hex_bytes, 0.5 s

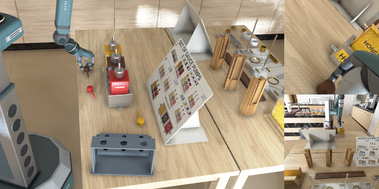R -234 904 1284, 0 100 0, 94 0 34, 13, tips 15 26 124, 16 66 125, 7 43 71. Base. Camera 1723, 4 64 77, 100 -7 0

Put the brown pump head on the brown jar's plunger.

7FE80179C800800800FEE81A8AF7B98207587AD8018017D0800800800
